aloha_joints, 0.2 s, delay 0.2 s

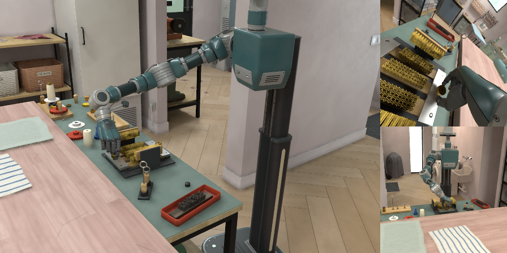R joints 61 18 -61 45 94 -76 -83, 628 -48 56, 1 0 -100, -14 99 0, 18, tips 15 23 124, 15 70 125, 6 43 74, -10 40 66, -21 39 60. Torso joints 810. Camera 838 1241 728, -35 -85 -40, -93 37 2
[1.069, 0.308, -1.068, 0.788, 1.645, -1.322, -1.449, 0.19, 0.015, 0.023, 0.124, 0.015, 0.070, 0.125, 0.006, 0.043, 0.074, -0.010, 0.040, 0.066, -0.021, 0.039, 0.060, 0.810]

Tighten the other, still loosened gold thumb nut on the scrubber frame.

[1.068, 0.307, -1.067, 0.786, 1.647, -1.323, -1.450, 0.19, 0.015, 0.023, 0.125, 0.015, 0.069, 0.126, 0.006, 0.044, 0.074, -0.010, 0.040, 0.066, -0.021, 0.039, 0.060, 0.810]
